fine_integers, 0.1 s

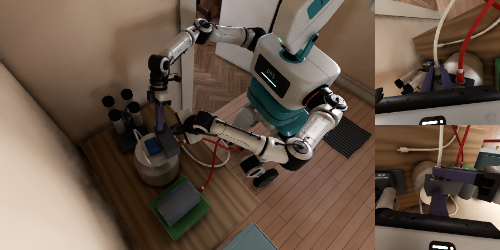R 657 -23 262, 25 42 -87, -7 91 42, 0. L 596 -13 216, 20 -54 -81, -2 83 -56, 18. Base. Camera 776 472 1023, -25 -50 -83, -90 44 1
65721,-2265,26219,-235,28074,6310,0,59557,-1274,21559,-1127,28236,-8601,1845,0,0,0

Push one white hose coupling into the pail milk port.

65735,-2224,24029,-243,28372,6113,0,61636,-1147,21648,-1304,27923,-8632,42,0,0,0
